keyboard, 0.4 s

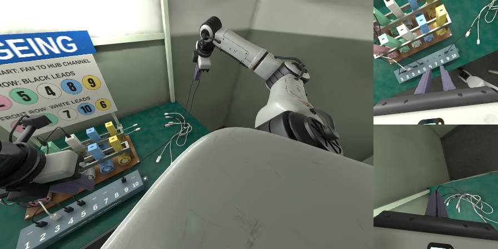R 53 267 682, -12 85 51, 9 53 -85, 2. L -294 366 142, -6 98 20, 95 0 30, 28. Base. Head -59 42. Camera 560, 0 67 74, 100 0 0

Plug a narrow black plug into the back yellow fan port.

R> a44 s9 q4 x2 L> d1 w1 B 11 0 -4.0
